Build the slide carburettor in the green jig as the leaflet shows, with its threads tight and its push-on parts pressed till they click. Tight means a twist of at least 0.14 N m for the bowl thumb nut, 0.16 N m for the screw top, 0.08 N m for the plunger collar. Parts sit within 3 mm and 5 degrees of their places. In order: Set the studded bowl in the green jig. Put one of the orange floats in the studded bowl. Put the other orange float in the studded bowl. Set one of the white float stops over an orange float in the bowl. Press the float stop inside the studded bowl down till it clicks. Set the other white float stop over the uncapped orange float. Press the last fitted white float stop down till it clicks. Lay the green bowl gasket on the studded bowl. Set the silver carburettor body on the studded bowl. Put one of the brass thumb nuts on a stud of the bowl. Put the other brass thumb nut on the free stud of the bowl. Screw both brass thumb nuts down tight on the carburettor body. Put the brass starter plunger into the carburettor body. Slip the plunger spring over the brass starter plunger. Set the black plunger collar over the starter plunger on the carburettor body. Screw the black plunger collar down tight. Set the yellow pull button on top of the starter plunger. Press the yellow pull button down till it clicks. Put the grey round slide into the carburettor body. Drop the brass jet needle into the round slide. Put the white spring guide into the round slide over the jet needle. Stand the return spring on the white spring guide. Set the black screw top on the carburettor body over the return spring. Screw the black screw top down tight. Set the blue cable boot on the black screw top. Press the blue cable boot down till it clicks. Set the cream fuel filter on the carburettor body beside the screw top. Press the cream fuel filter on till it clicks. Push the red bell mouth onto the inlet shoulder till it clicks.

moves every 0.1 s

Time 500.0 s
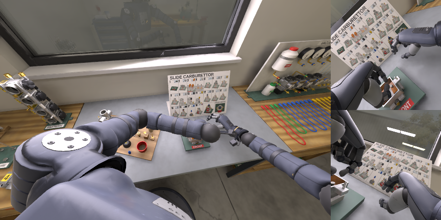C548 R573644354448572547476436573023t515528624i523565625m506566625r490541566l478539559e611585250 L549638332501600505493505400007t518468615i517436620m507456569r490458560l479460555e470601328 E532548

Lt498544514i497455510m500500506r500502504l500500503
Lt498536504l500500503
Lt499518499i500486497r500501503
Lt499508498i500493498r500500502
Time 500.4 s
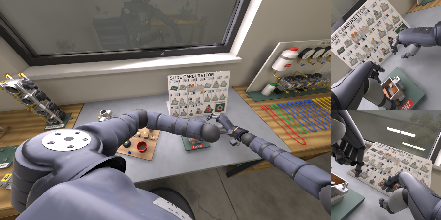C548 R573644354448572547476436573023t515528624i523565625m506566625r490541566l478539559e611585250 L549638332501600505493505400068t515510624i515397624m507456574r490460565l479460558e470601328 E532548

Lt500504499l500501501
hold
L500499500t500493501i500504501l500501502
L499491500t500489501i500512502
L498482500t500487501e502492506
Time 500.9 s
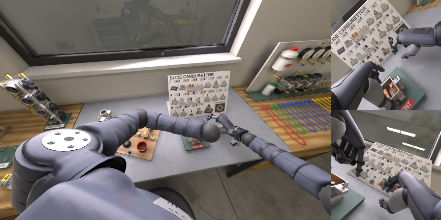C548 R573644354448572547476436573023t515528624i523565625m506566625r490541566l478539559e611585250 L549637332501600505493505400063t515506624i515400625m507456574r490460566l478461560e470601328 E532548

L492478500500502500500t500488500i500513500e496489509
L486480500500505501500t500488500i500511500
L485487500501511501500t500487500i500511500
L486495500501517501500t500487500i500512500
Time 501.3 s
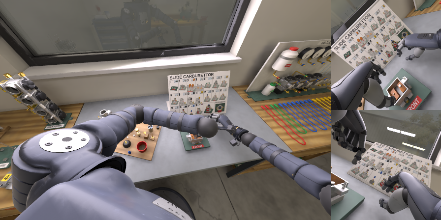C548 R573644354448572547476436573023t515528624i523565625m506566625r490541566l478539559e611585250 L545629332500600505485505401040t515491624i515415626m507456574r490460566l478461560e466596332 E532548

L484500500501519501500t500489500i500511500
L481501501500520501500t500491500i500512500
L479501500500520501500t500492500i500512500
L478501500500519501500t500491500i500506500
